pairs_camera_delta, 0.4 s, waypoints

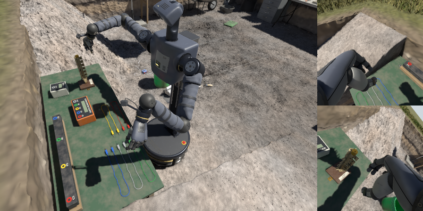R -551 -442 1378, -4 69 72, -70 -53 47, 44, tips 15 17 125, 23 76 125, 6 76 125, -10 40 66, -21 39 60. L -144 180 793, -53 64 55, -21 -73 65, 8, tips 15 -30 124, 16 -63 125, 6 -44 74, -10 -40 66, -21 -39 60. Base. Camera 1831, 4 -69 -72

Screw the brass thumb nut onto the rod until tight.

done
